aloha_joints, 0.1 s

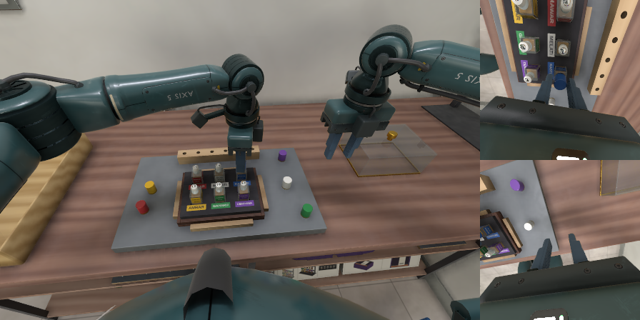R joints 97 59 -90 111 -85 94 -128, 425 -261 157, 0 0 -100, 0 -100 0, 34. L joints 90 5 -90 79 -90 90 -25, 463 -47 111, 0 0 -100, 99 -16 0, 29. Torso joints 346. Base. Camera 110 -8 476, 70 -7 -71, -10 -99 0
[1.564, 0.084, -1.568, 1.376, -1.579, 1.574, -0.442, 0.26, 1.686, 1.033, -1.568, 1.935, -1.477, 1.642, -2.232, 0.31, 0.346, 0.000, 0.000, 0.000]

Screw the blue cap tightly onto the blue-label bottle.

[1.564, 0.084, -1.568, 1.375, -1.579, 1.574, -0.450, 0.16, 1.686, 1.033, -1.568, 1.935, -1.477, 1.641, -2.232, 0.31, 0.346, 0.000, 0.000, 0.000]
